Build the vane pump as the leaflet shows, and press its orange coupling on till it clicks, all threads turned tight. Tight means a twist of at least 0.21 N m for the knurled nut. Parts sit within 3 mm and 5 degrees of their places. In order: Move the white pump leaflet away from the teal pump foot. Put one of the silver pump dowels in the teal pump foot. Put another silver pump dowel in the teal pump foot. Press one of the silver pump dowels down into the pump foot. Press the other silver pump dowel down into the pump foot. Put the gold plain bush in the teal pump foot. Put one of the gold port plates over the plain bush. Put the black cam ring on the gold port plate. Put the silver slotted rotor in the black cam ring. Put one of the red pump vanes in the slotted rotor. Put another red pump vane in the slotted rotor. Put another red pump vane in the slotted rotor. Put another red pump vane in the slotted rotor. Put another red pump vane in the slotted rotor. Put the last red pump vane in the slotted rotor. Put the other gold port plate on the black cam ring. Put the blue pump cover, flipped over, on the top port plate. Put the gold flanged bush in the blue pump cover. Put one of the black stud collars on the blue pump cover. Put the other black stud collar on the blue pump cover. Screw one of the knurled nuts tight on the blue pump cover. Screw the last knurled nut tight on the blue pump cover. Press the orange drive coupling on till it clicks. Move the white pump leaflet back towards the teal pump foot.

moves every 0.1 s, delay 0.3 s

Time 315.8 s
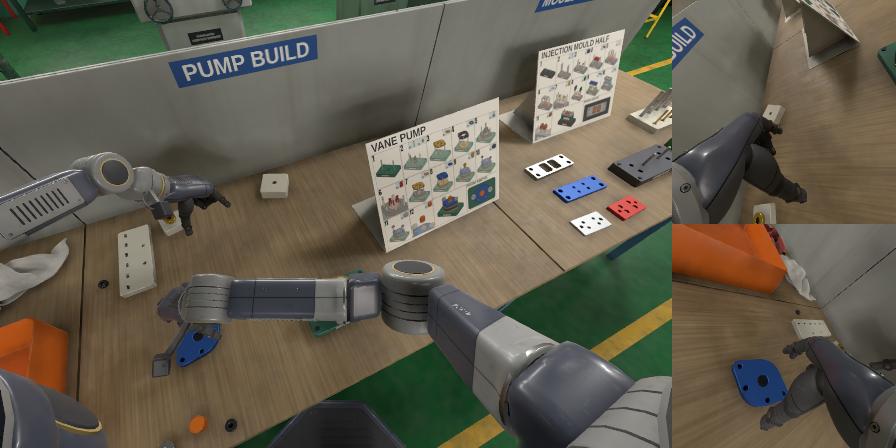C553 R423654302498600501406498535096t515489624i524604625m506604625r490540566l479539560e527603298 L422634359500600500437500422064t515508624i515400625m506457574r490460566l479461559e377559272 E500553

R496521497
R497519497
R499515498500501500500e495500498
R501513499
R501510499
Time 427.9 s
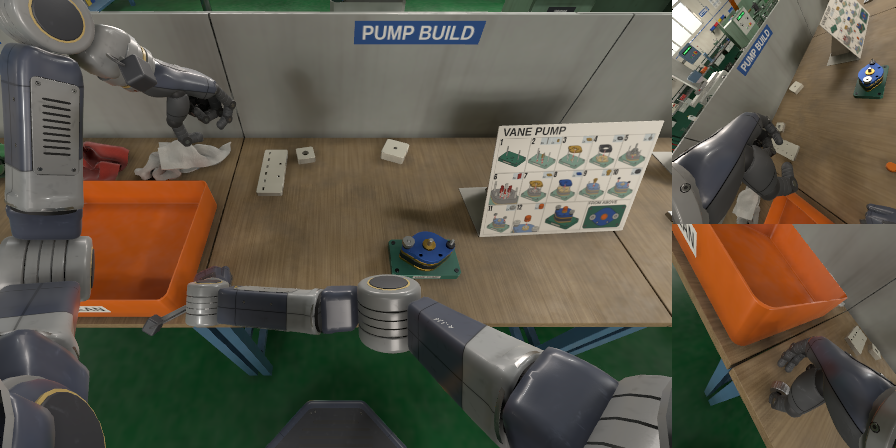C553 R426669322500600500448500586041t515519624i524574625m506574625r490540566l479539560e518603292 L443578360500600500437501422017t517476607i517430608m506456575r490460566l479461559e403585297 E500553

Rt500505500i500495500m500495500
Rt500498500i500495500m500495500
Rt500497500i500495500m500495500
Ri500495500m500494500
Ri500495500m500494500
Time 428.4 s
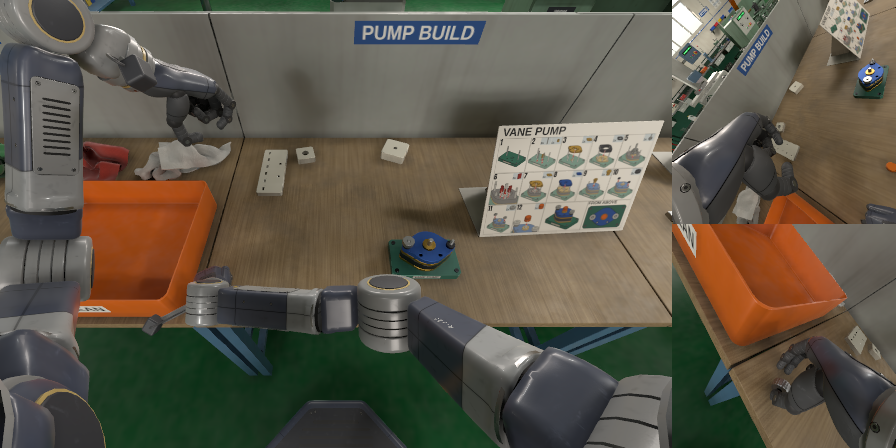C553 R426669322500600500449500586031t515524625i524569625m506569625r490540566l479539560e518603292 L443578360500600500437501422017t517476607i517430608m506456575r490460566l479461559e403585297 E500553

Ri500495500m500494500
Ri500495500m500494500
Ri500495500m500494500
Ri500495500m500494500
Ri500494500m500494500
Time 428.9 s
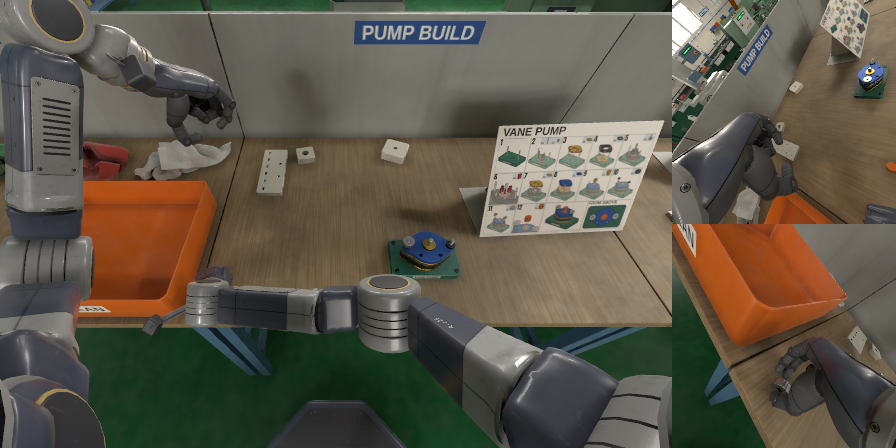C553 R426669323500600500449500586025t515521625i524561625m506560626r490540566l479539560e518603292 L443578360501600500437501422017t517476607i517430608m506456575r490460566l479461559e403585297 E500553

Ri500494500
Rt500506499i499498499m500498499
Rt500512499i499497499m500496498r500500499l500500499
Rt501516497i498496498m499494497r500500497l500500497
Rt501516496i498494497m499493496l501500497
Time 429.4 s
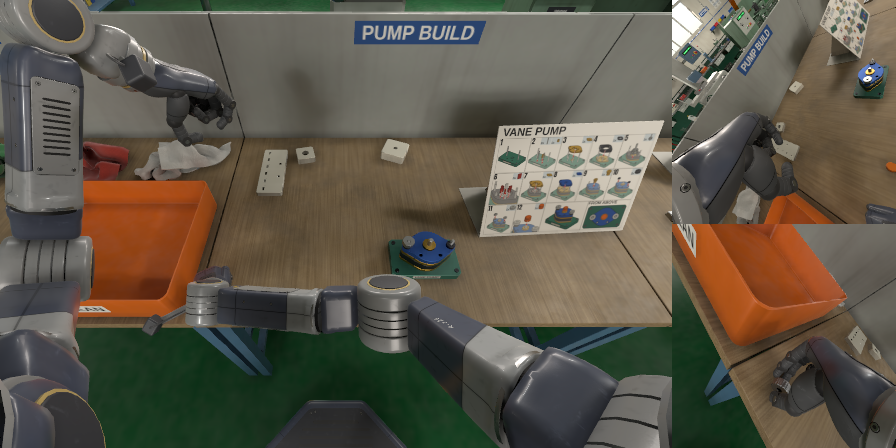C553 R426669322500600500449500586017t515521625i524553626m506551626r490540566l479539560e518603292 L443578360501600500437501422017t517476607i517430608m506456575r490460566l479461559e403585297 E500553

Rt501514496m499492495r500500497
Rt501514496i499492497m500490495r500500497l501501498
Ri499492498l501500498
Rm499491497r500500497l500500498
hold
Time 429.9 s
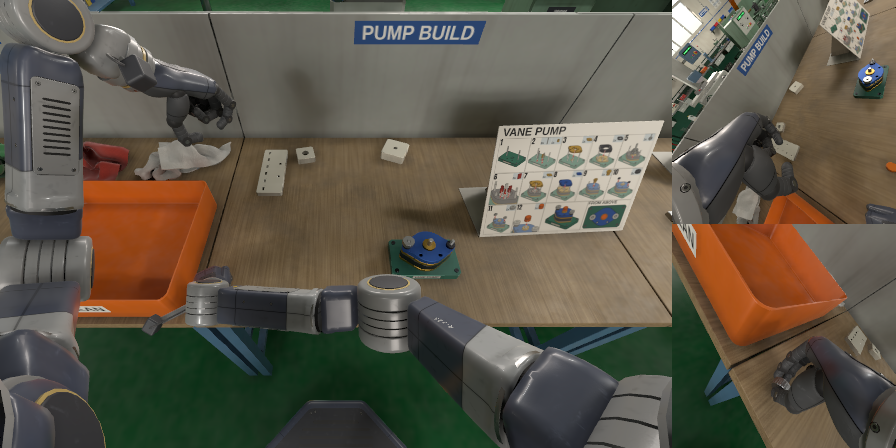C553 R426669322500600500449500586009t515527624i523552625m506550625r490540563l479539557e518603292 L443578360500600500437501422017t517476607i517430608m506456575r490460566l479461559e403585297 E500553

R501498499t500516497i498494498r500501497l500500498
R501496499
R501493499t500516496m498492495r500501498l500501498
R501490499
R501486499
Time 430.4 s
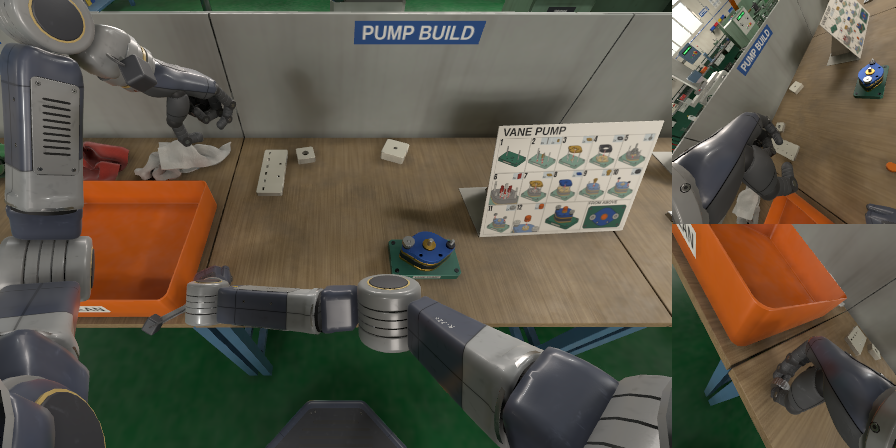C553 R426669323500600500449500586009t516526624i524550625m507550626r490540559l479540554e518603292 L443578360501600500437501422017t517476607i517430608m506456575r490460566l479461559e403585297 E500553

R501483499i499493497r499501499l500501499
R501486500
hold
R501498499r500502499
hold
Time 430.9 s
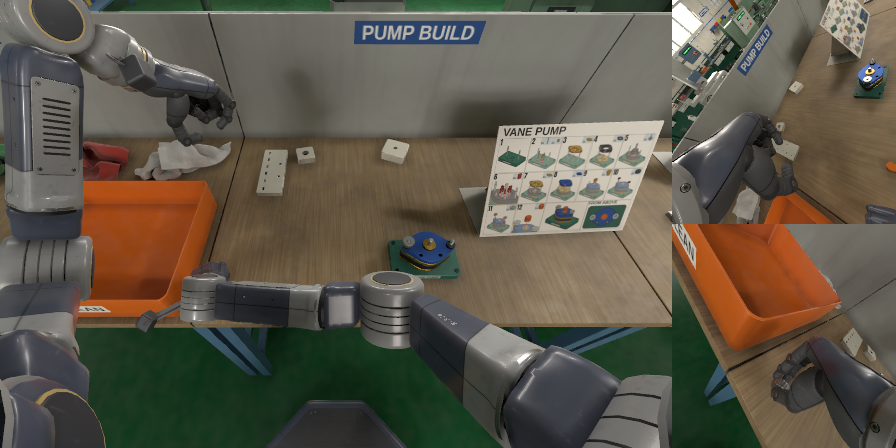C553 R426663322500600500448500586009t515527625i523551626m505549626r490541557l478541552e519603293 L443578360501600500437501422017t517476607i517430608m506456575r490460566l479461559e403585297 E500553

hold
R503494498t500508498i499497499m500496498r500499500
R506489497500499501500t501500500i500499500m500499500
R507488497t500499500i500502500m500501500e507499506
R506490498t500498500i500503500m500503500
Rt500497500i500504500m500504500
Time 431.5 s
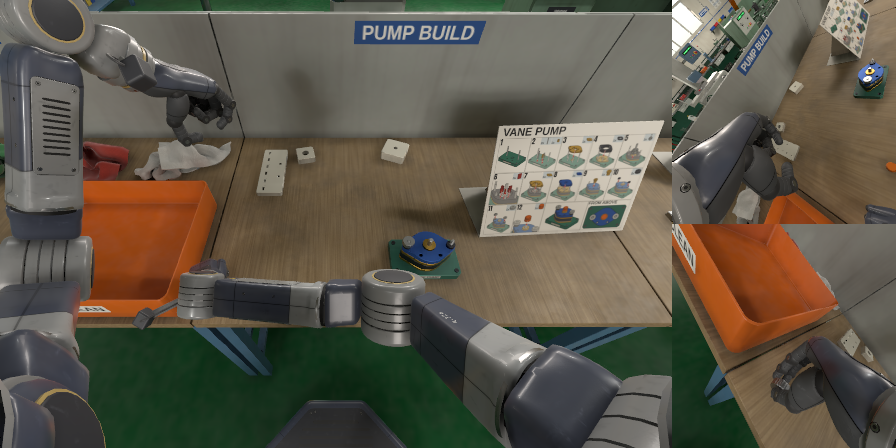C553 R426661323500600500449500586009t515527625i524550625m505549626r490543556l478541551e520603294 L443578360501600500437501422017t517476607i517430608m506456575r490460566l479461559e403585297 E500553

R502498499t500494500i500512500m499512500r500499502l500499501
Rt500488499i500520500m500522499r500499504l501497503
Rt500493499i500518500l501498505
Rt500499500r500499506
Rt500505500m501503500
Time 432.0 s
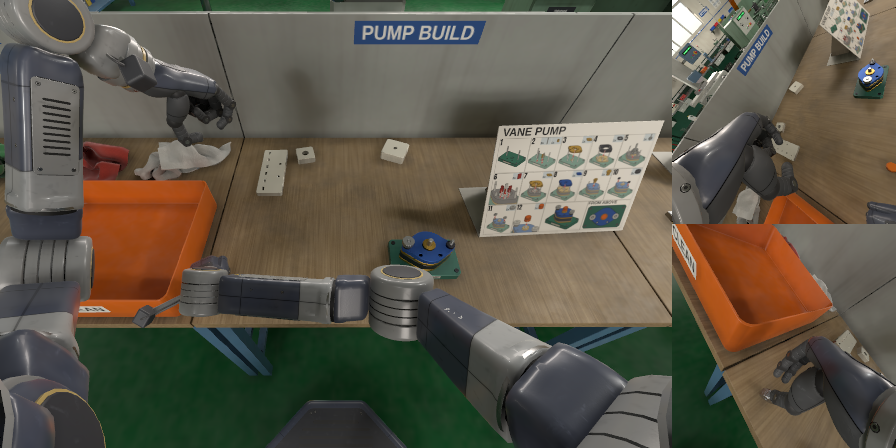C553 R428657322499600500448500585020t515521625i524557625m505556626r490542556l478541551e522603296 L443578360500600500437501422017t517476607i517430608m506456575r490460566l479461559e403585297 E500553

Rr500500504l500500502
R500500499r500500502
Rr500500502l500500502
hold
Rl501500502
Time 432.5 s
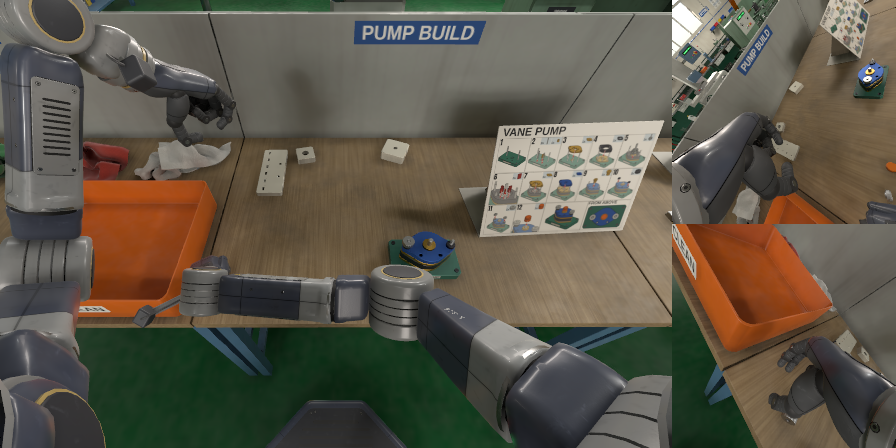C553 R428656322499600500448500585041t515518624i524574625m506574625r490540564l478539557e522603296 L443578360501600500437501422017t517476607i517430608m506456575r490460566l479461559e403585297 E500553

hold
hold
hold
hold
hold
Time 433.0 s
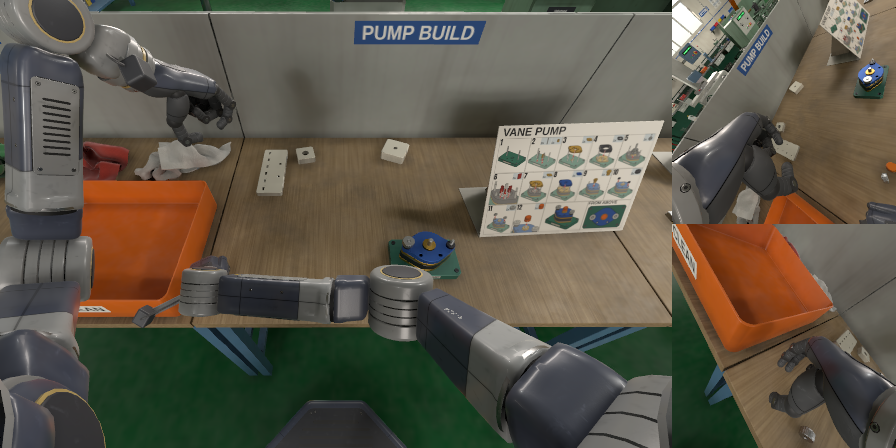C553 R428657322499600500448500585040t515519624i524574625m506574625r490540566l479539559e522602296 L443578360501600500437501422017t517476607i517430608m506456575r490460566l479461559e403585297 E500553

hold
hold
hold
hold
hold
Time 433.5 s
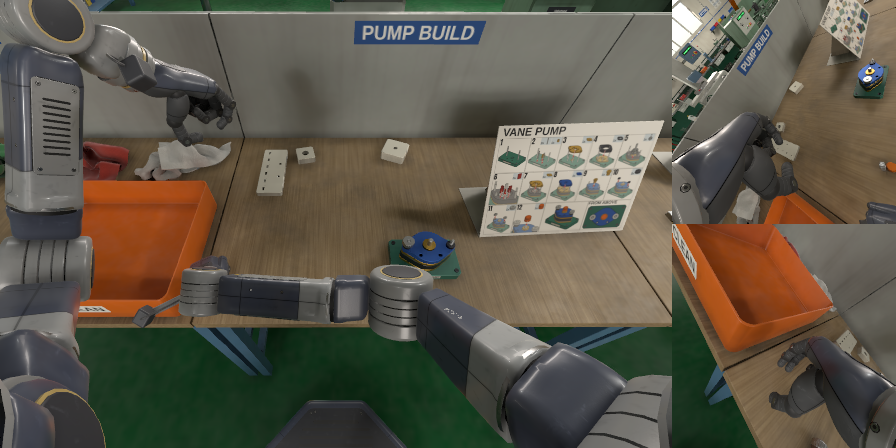C553 R428657322499600500448500585040t515519624i524574625m506574625r490540566l479539560e522602296 L443578360501600500437501422017t517476607i517430608m506456575r490460566l479461559e403585297 E500553

hold
hold
hold
hold
hold
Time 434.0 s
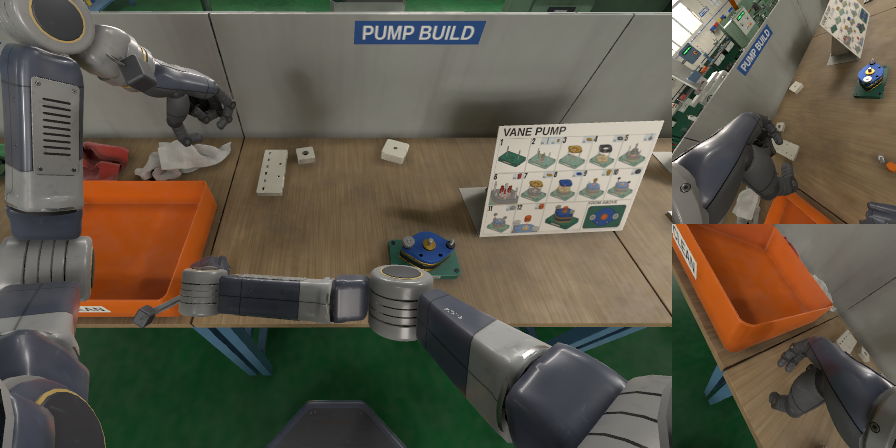C553 R428657322499600500448500585040t515519624i524574625m506574625r490540566l479539560e522602296 L443578360500600500437501422017t517476607i517430608m506456575r490460566l479461559e403585297 E500553

hold
hold
hold
hold
hold
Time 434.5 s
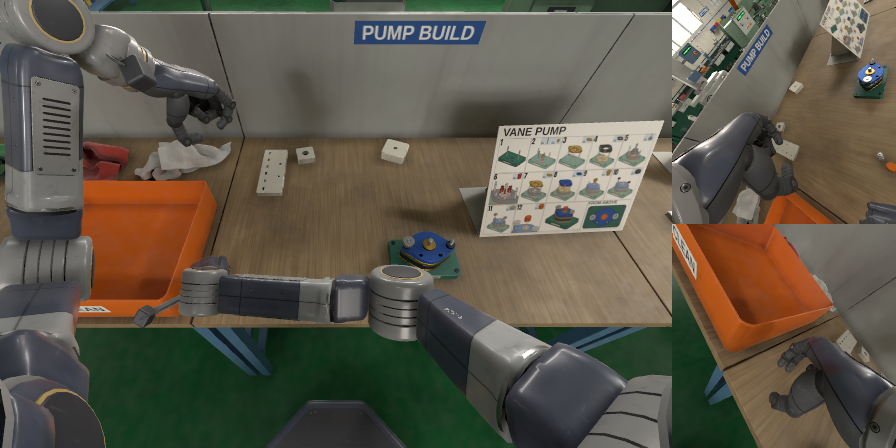C553 R428657322499600500448500585040t515519624i524574625m506574625r490540566l479539560e522602296 L443578360501600500437501422017t517476607i517430608m506456575r490460566l479461559e403585297 E500553

Lt501502504i500496506m500500504
Lt501511513i500486514m500498520
Lt502525517i503473516m499477542
Lt500531511i505472509m500445543
Lt498524503i505485502m501444526
Lt497512499i504492499m502465506
Lm501485499
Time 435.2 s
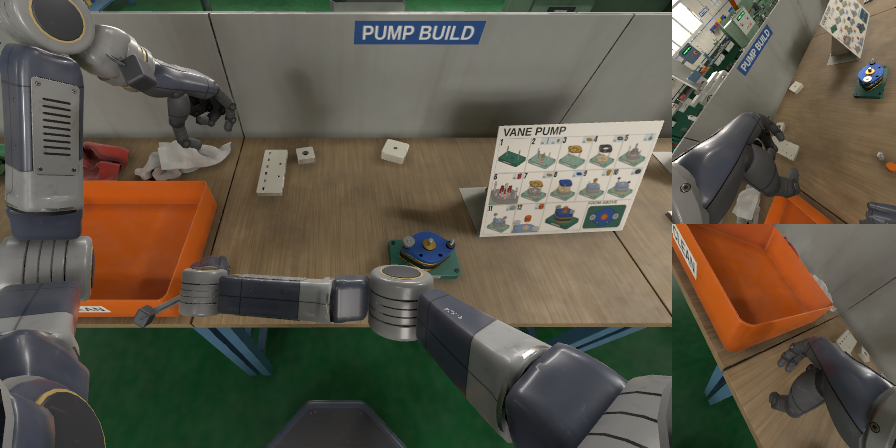C553 R428657322499600500448500585040t515519624i524574625m506574625r490540566l479539560e522602296 L443578360500600500437501422030t518483617i517419620m506456590r490460566l479461559e403585297 E500553

hold
Lm500497500
Rt500497501i499505501m500496498
Rt500487502i497515502m499483488
Rt500477501i495524500m499471468
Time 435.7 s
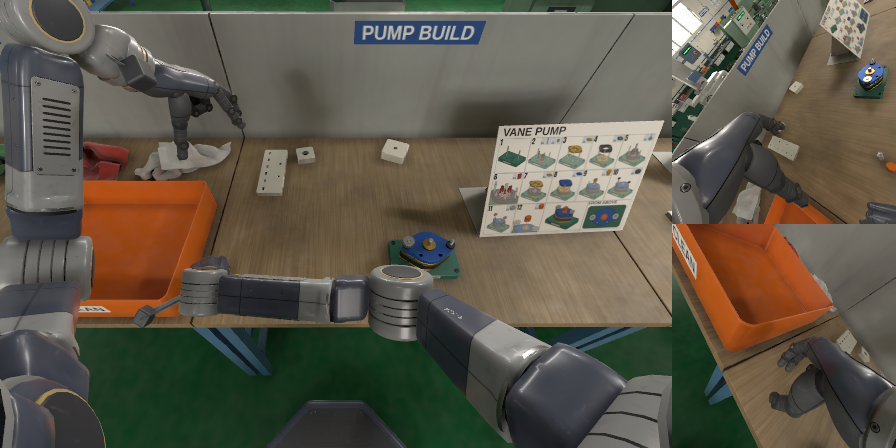C553 R428657322499600500448500585040t515519624i524574625m506574625r490540566l479539560e522602296 L443578360501600500437501422096t516512623i523396625m506395625r490460566l479461559e403585297 E500553

Rt500475498i494524497m500477459
Rt500482497i494515497m501489466
Rm501497486
Rm500499494
Rm500500497
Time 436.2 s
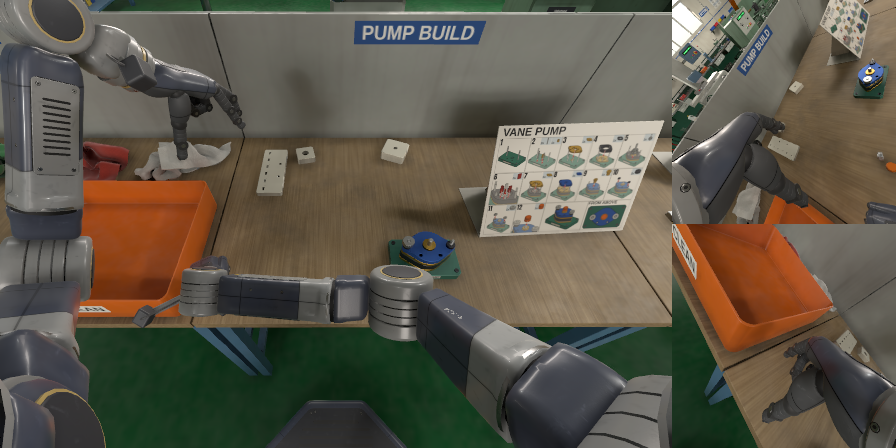C553 R428657322499600500448500585065t515494625i518602625m506544586r490540566l479539560e522602296 L443578360501600500437501422096t516512623i523396625m506394625r490460566l479461559e403585297 E500553

hold
hold
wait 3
R509496493501504502500t500509501i500496501 Lt499492501i500504500m500504500
R518493487502509504500t500517501i500488501 Lt499484501i500512500m500512500
R527490482503514506500t500515501i500488501 Lt500485501m500512500
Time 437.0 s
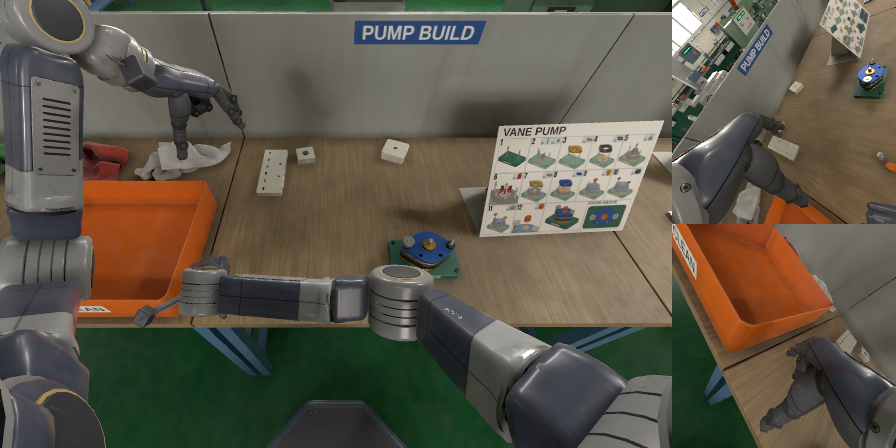C553 R428657322499600500448500585071t515488623i515604624m506543575r490540566l479539560e522602296 L443578360501600500437501422096t516512623i523396625m506394625r490460566l479461559e403585297 E500553

R533487477503518508500t500513500i500491499 Lt500488500i501507499m500512500
R539484472504521510500t500514500i500491499e528524484 Lt500488500i501509500m500512500
R544482469505524512500t500513500i500489500e528524478 L502500498t500487500i500512500m500512500
R546482467505525512500t500505500i500488500e525524472 L504509494500503500500t500489500i500511500m500512500
R546483468505525512500t500502500i500495500e521522469 L507520489500507500500t500497500i500510500m500511500
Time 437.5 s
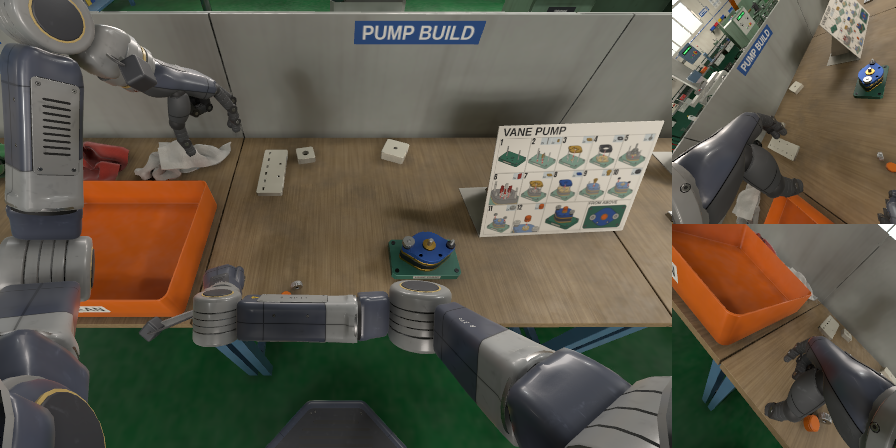C553 R439652315490599504466493594046t515506624i515590626m506543575r490540566l479539560e532610292 L443578360501600500437501422072t515495625i523408625m506407625r490460566l479461559e403585297 E500553

R546485475505526512500t500502500i500496500e520519468 L510531484500511500500t500498500i500505500m500505500
R546487483505526512500t500498500i500499500e520516468 L513539481500514500500t500501500i500501500m500501500
R546490494504526512500t500503499i500494499m500500499l500500499e522516459 L516547477500517500500t500495499i500502499m500502499r500500499l500500499
R547493506504526511500t500501500i500499500l500501500e523515447 L518553474500519501500t500498500i500502500m500502500r499500500l501500500
R546496519505526511500t500505500i500496500e519511436 L519556472500520501500t500497500i500503500m500502500r500500499
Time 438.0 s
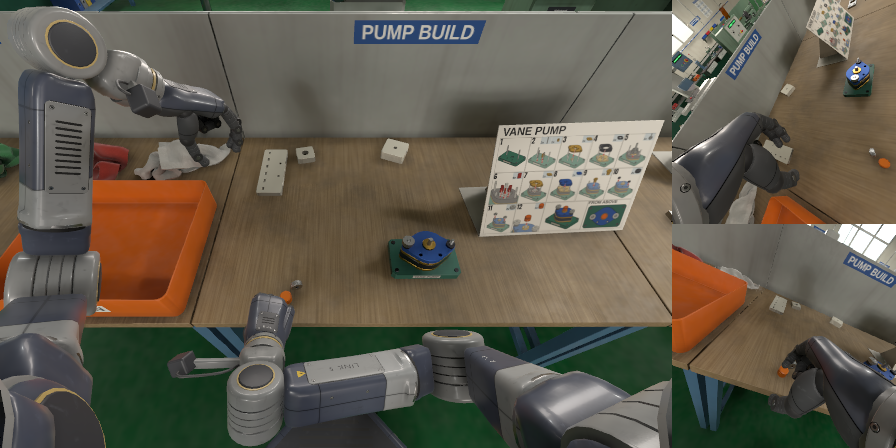C553 R460643301474594520510482598029t515516624i515577625m506543575r490540566l479539560e546623277 L445584357501600500431501427043t515483625i524424626m506424625r490460566l479461559e404592293 E500553

R545498528506526512500t500500501i500502500l500500501e509506428 L519557472500520500500t500501500i500499500m500499500r500500501l500500501
R545500534506526512500t500499500m500500501e499501440 L518557473500520500500i500499500m500499500
R545501537505525511500e495498468 L518556473500520500500t500501500
R544501538505525511500e496499493 L517555474500520500500i500501500m500501500
R541502537505524511500e499501508 L516553475500519500500i500501500
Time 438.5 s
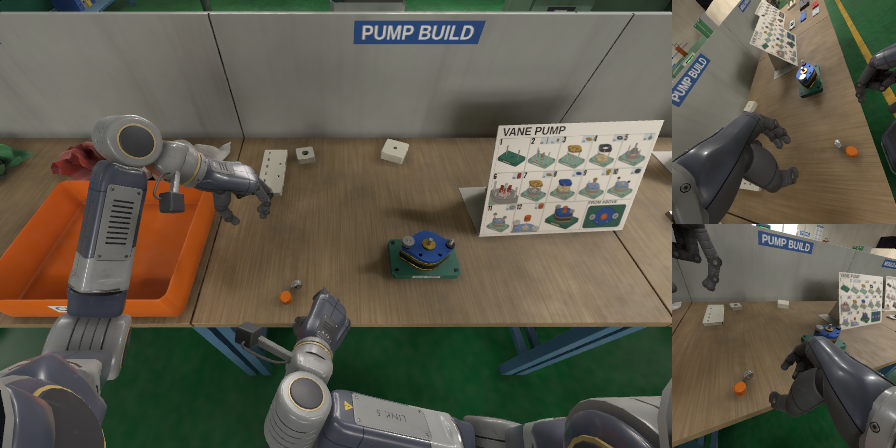C553 R487638308468584544563484576024t515520624i515573625m506543574r490540566l479540560e556630246 L455616342500600500409500458038t515479624i524427625m506426625r490460566l479461559e410611278 E500553

R535505531505520510500e501502513 L514546480500515500500
R527509523503516508500e502501511 L510538485500511501500
R515513513502509504500e500500503 L506529490500506501500
R508515505501504501500 L502521496500502500500
R501510499 L500511498
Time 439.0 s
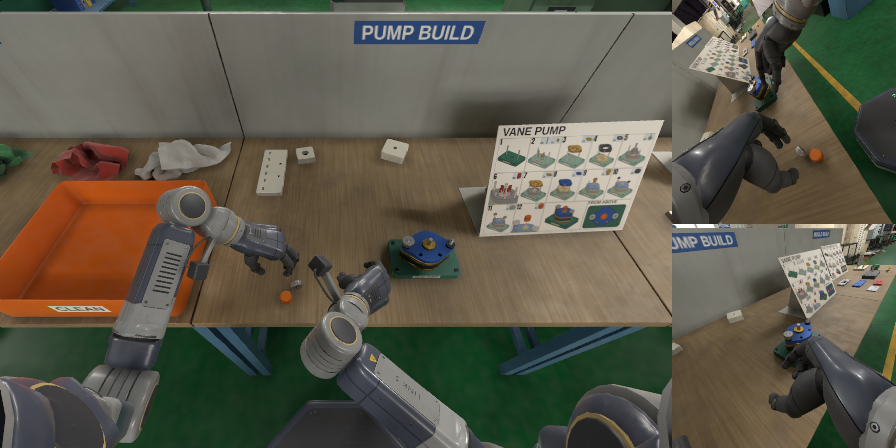C553 R508639328475574563591495542027t515518624i515576625m506543575r490540566l479539560e555630240 L463643330500600500400500490039t515480624i524426625m506426625r490460566l478461560e420623263 E500553

R501503499
hold
hold
hold
hold
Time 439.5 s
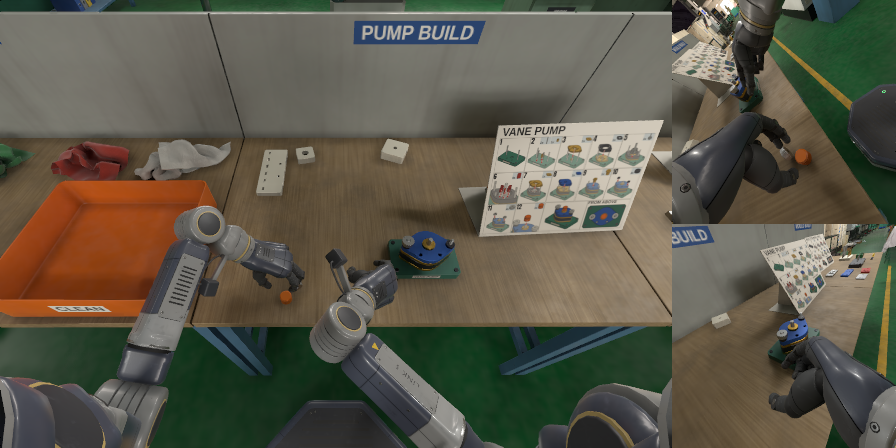C553 R514645333479571567595500531027t515518624i515576625m506543575r490540566l479539560e554629240 L465656327500600500400500498039t515480624i524426625m506426625r490460566l478461560e423625259 E500553

R500499499 L500499500
hold
hold
R500499499 L500499499
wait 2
L502506498
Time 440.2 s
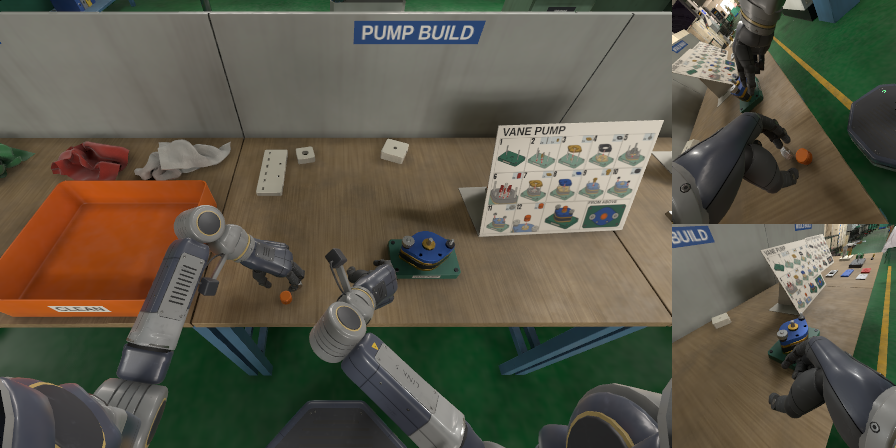C553 R514645333479571567595499531027t515518624i515576625m506543575r490540566l479539560e554630240 L465655327500600500400500498039t515480624i524426625m506426625r490460566l478461560e422624259 E500553

L504513496
L504516495
L504516496501500500500
L503515497
L501513498
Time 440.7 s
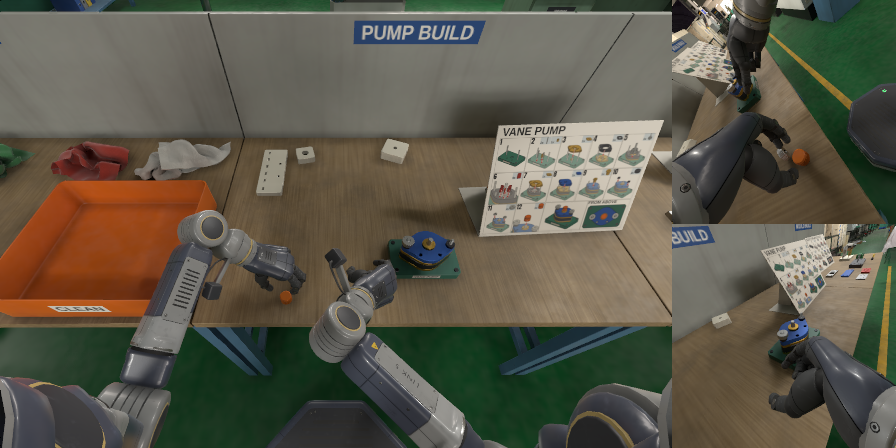C553 R514645333479571567595499531027t515518624i515576625m506543575r490540566l479539560e555630240 L466659326500600500400500498039t515480624i524426625m506426625r490460566l478461560e424625258 E500553

L501512499
L500510499
L500505499
hold
hold
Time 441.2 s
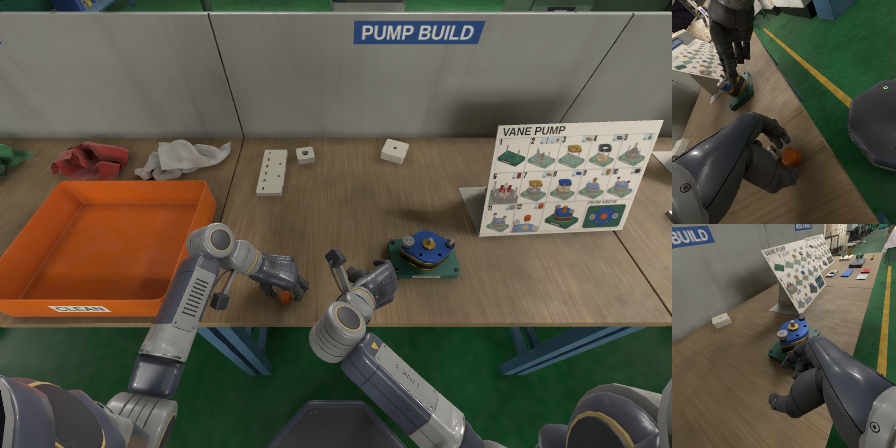C553 R514645333479571567595499531027t515518624i515576625m506543575r490540566l479539560e555630240 L467667326500600500400500498039t515480624i524426625m506426625r490460566l478461560e427626255 E500553

Lt500496500i500504500m500504500
Lt500495500i500505500
Li500505500m500504500
Lt500496500i500505500m500504500
Lt500496500i500505500m500504500
Lt500496500i500505500m500504500
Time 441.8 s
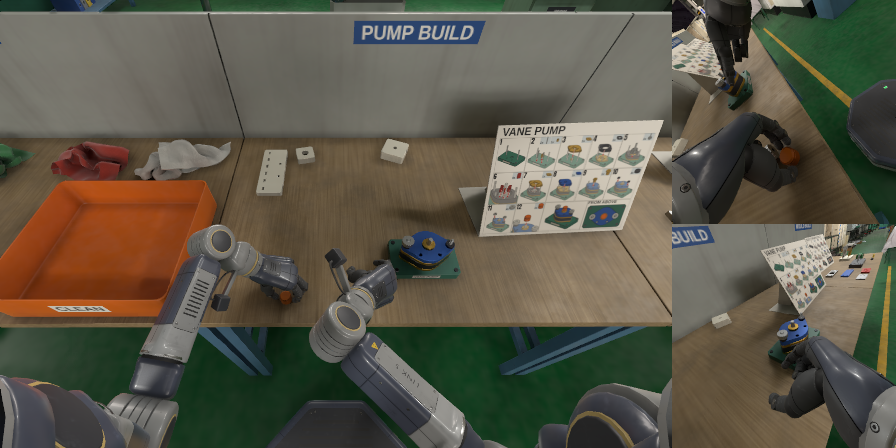C553 R514645333479571567595499531027t515518624i515576625m506543575r490540566l479539560e555630240 L467668326500600500400500498031t515477624i524431625m506430625r490460566l478461560e427627255 E500553

Lt500499500i500505500m500504500
Lt500501500i500500499m500504500
Li500499500m500505500
Lt500495499i499503499m500500499
Lt501488498i499507499m500502499r500500498l501500498
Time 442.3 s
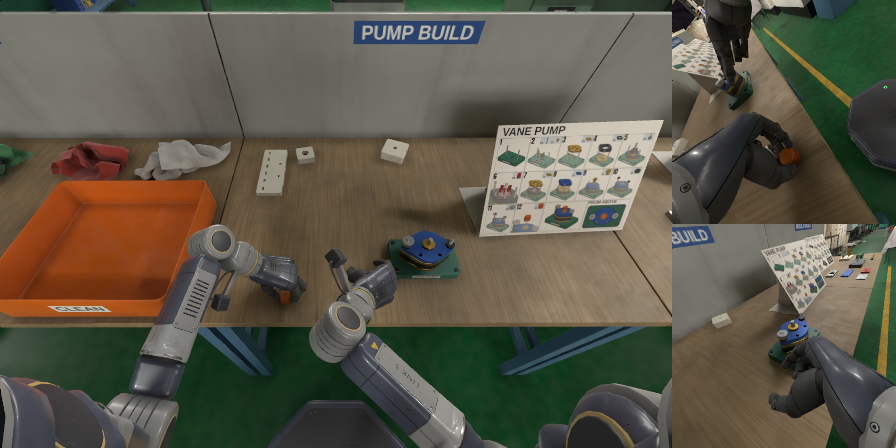C553 R514645333479571567595499531027t515518624i515576625m506543575r490540566l479539560e555630240 L467668326500600500400500498024t515475625i524436626m506436625r490460566l478461560e427627255 E500553

Lt501487497m500503498r500500497
Lt501487497i499507498m500505498r500500497l501500497
Lt501487497i499508498m500506498r500500497
Lr500500497l501500497
Lr500500497
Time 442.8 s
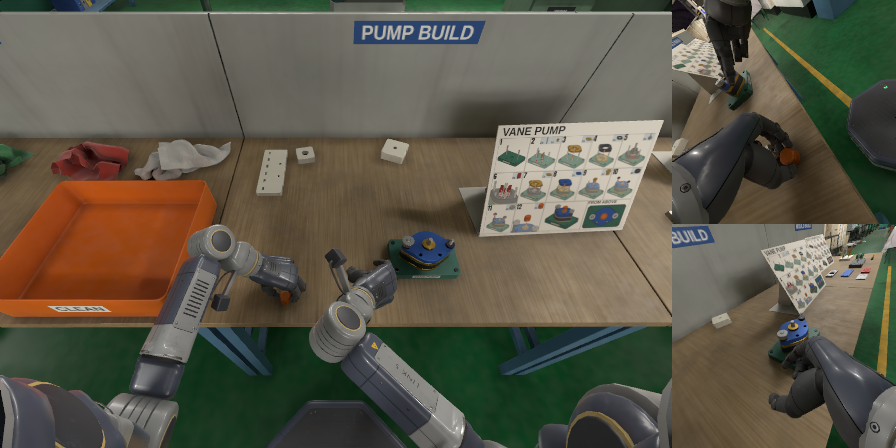C553 R514645333479571567595499531027t515518624i515576625m506543575r490540566l479539560e555630240 L467668326500600500400500498022t515473624i524436626m506436625r490460565l479461558e427627255 E500553

Lr500500497l500500498
L501497499r500500497l500500498
R500500499 L501494499
L501491499r500499498l500499498
L501489499
L500486499
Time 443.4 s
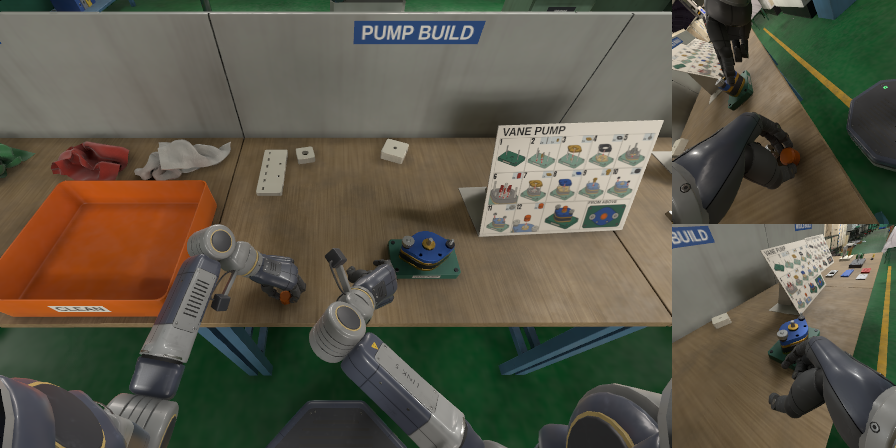C553 R514645333479571567595499531027t515518624i515576625m506543575r490540566l479539560e555630240 L467668326500600500400500498021t515473624i524437626m506437625r490460560l479461554e427627255 E500553

L500485499t502487496m500505498r500499499l500499499
L500490499
hold
L501500499499500500500t502487497r499499499l500499499
L501500499
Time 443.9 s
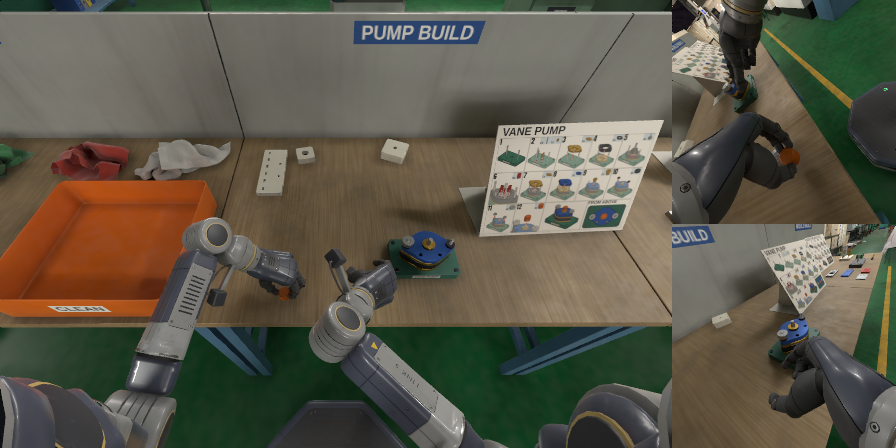C553 R513645333479571567595499531027t515518624i515576625m506543575r490540566l479539560e555630240 L467661326500600501400500498021t515473624i524437626m506437625r490459557l479460552e426626256 E500553

hold
L499498500
L494494506501498500500
R499500499 L488489512501496500500
R491501498 L482484519500494500500
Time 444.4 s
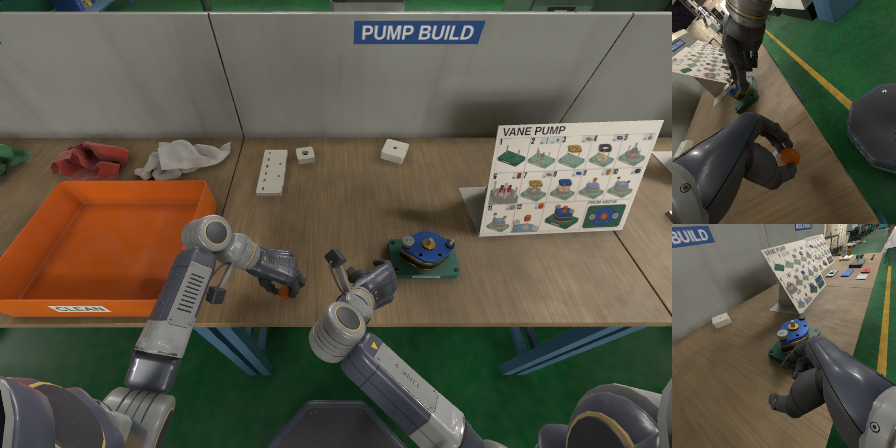C553 R513645333479571567595499531027t515518624i515576625m506543575r490540566l479539560e555630240 L467660325500600500400500498021t515473624i524437626m506437625r490458556l478458551e426626256 E500553

R482503498 L476480524500492500500
R473504497 L471476530500490500500
R465505496 L468472534500490500500e477481526
R457506496 L467471534500490500500e477479526
R451506495e469487547 L468473532501489500500
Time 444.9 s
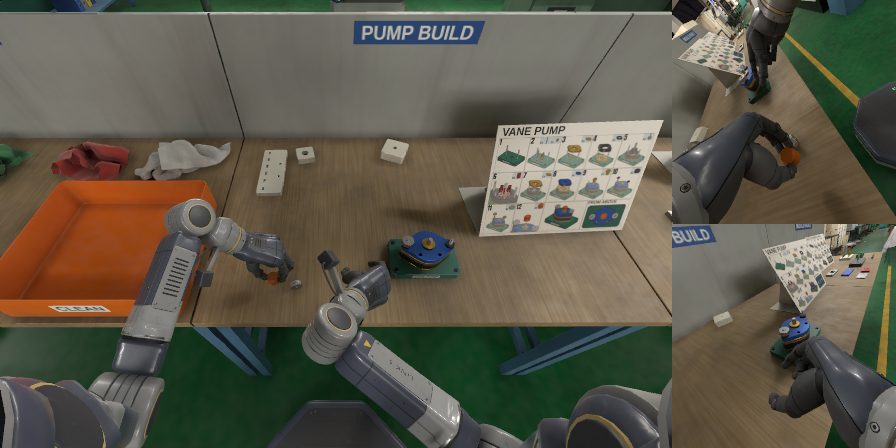C553 R509645333479571567595499531027t515518624i515576625m506543575r490540566l479539560e556630248 L459654334500600500401500489021t515473624i524437626m506437625r490458556l478458551e420623263 E500553

R450506494e459489527 L472476528501491500500
R453507493499500501500e458492511 L478480522500493500500
R462510494e465495500 L485485516500494500500
R473514495e474497494 L490490511501496501500
R486516497e486499492 L495494505501498501500i498509497r500499500
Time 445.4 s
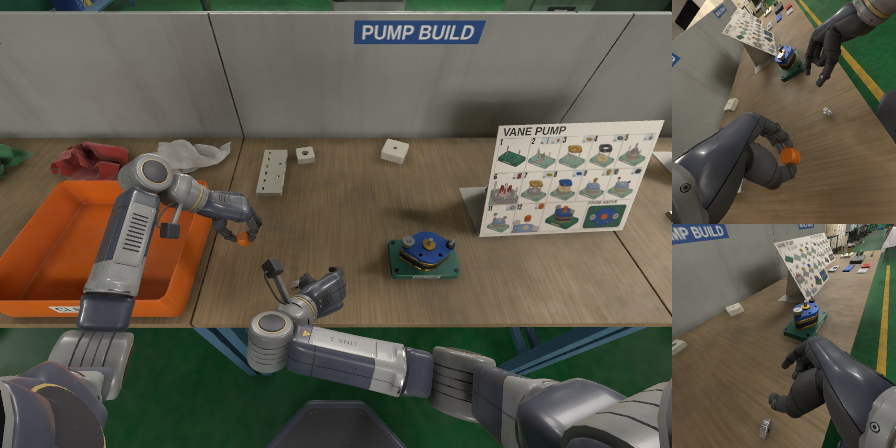C553 R486649330479571568595499530027t515518624i515576625m506543575r490540566l479539560e544624273 L441639351500600500405500470021t515473624i524437626m506437625r490458556l478458551e410612275 E500553

R495514498e494501492
R500508498e499502494
R501502499
hold
hold
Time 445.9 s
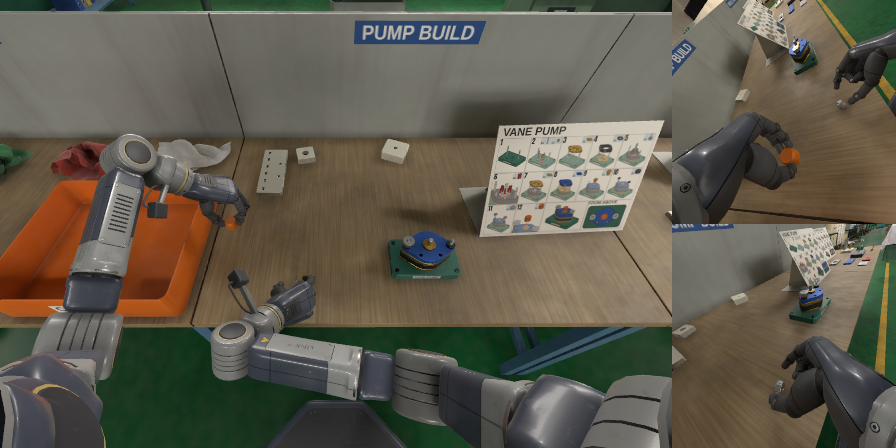C553 R473657328479571567595500530027t515518624i515576625m506543575r490540566l479539560e532623271 L436635357500600500407500464021t515473624i524437626m506437625r490457556l478458551e407608279 E500553

hold
Lt502485496
L502500499
Li499509497
Lt502484496
Li498510497m499506498
hold
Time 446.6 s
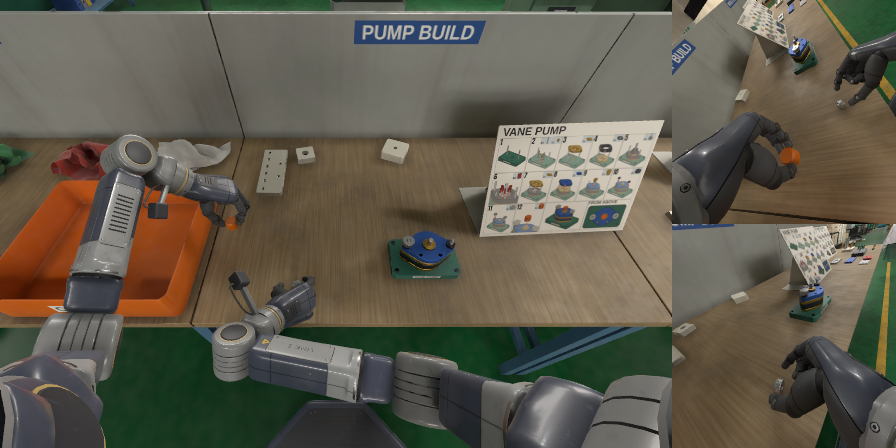C553 R473657328479571567595500530027t515518624i515576625m506543575r490540566l479539560e532623270 L436635357500600501407500464021t515473624i524437626m506437625r490457556l478458551e407608279 E500553

R501500500
R502506503500501500500 Lm500505498
R502513507501503500500
R502515507501503500500
R502513505500502501500
